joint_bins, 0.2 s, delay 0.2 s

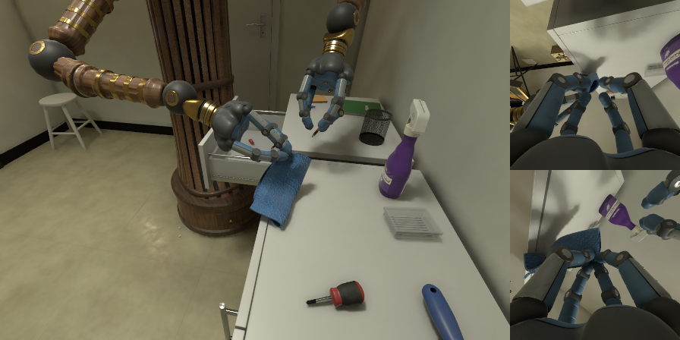R joints 68 55 -104 103 35 -16 28, 811 -176 918, 78 54 -33, 36 5 93, 1, tips 0 -15 178, 11 4 178, -2 6 182, -13 0 179. L joints 27 100 -123 97 80 -17 -23, 779 -39 940, 35 -54 -77, 30 84 -45, 28, tips 0 24 179, 24 0 179, 0 -24 179, -24 0 179. Torso joints 352. Camera 1188 -504 1223, -67 45 -59, 56 83 -1

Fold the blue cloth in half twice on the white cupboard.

127 128 129 128 127 125 128 0 128 128 128 128 128 128 128 128 128 128 128 128 128 128 128 128 128 128 128 36 128 128 128 128 128 128 128 128 128 128 128 128 128
